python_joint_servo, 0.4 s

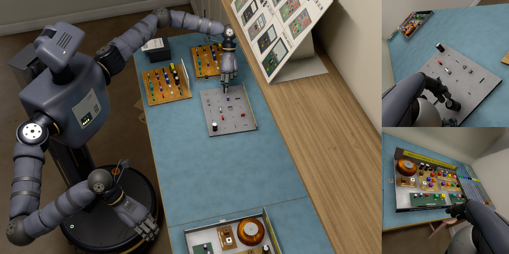R joints 68 57 -46 114 -119 92 -136, 545 -277 223, 0 0 -100, 100 0 0, 96, tips 15 -12 123, 21 106 124, 4 106 125, -13 107 122, -28 104 102. L joints 112 86 -127 68 133 -76 -93, 419 576 75, -1 3 -100, -42 91 3, 34, tips 15 -22 125, 24 -72 125, 7 -72 125, -10 -40 66, -21 -39 59. Torso joints 635. Base. Camera 1069 -729 1486, -35 53 -77, 87 50 -6
right.servo_j([1.188, 1.000, -0.810, 1.982, -2.084, 1.603, -2.374])
right.gripper.move(0.096)
right.move_thumb(0.015, -0.012, 0.123)
right.move_index(0.021, 0.106, 0.124)
right.move_middle(0.004, 0.106, 0.125)
right.move_ring(-0.013, 0.107, 0.122)
right.move_little(-0.028, 0.104, 0.102)
left.servo_j([1.959, 1.500, -2.210, 1.186, 2.325, -1.331, -1.618])
left.gripper.move(0.034)
left.move_thumb(0.015, -0.022, 0.125)
left.move_index(0.024, -0.072, 0.125)
left.move_middle(0.007, -0.072, 0.125)
left.move_ring(-0.010, -0.040, 0.066)
left.move_little(-0.021, -0.039, 0.059)
torso.move(0.635)
base.move(0.000, 0.000, 0.000)

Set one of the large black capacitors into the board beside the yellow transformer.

right.servo_j([1.189, 1.001, -0.810, 1.981, -2.082, 1.604, -2.374])
left.servo_j([1.833, 1.448, -2.117, 1.173, 2.347, -1.336, -1.669])
left.move_index(0.024, -0.071, 0.125)
left.move_ring(-0.010, -0.040, 0.065)
left.move_little(-0.021, -0.039, 0.060)
